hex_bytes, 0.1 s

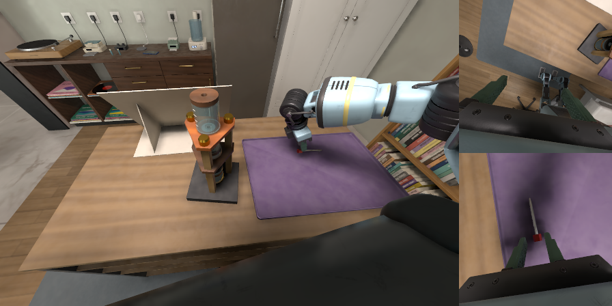R 292 449 428, 45 89 4, 10 0 -100, 36. L -343 121 45, 0 100 0, 97 0 26, 110. Base. Camera 504, 0 76 65, 100 0 0

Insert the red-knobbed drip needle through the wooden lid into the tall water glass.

7CC806865800800800AD4800800800800800800000800800800
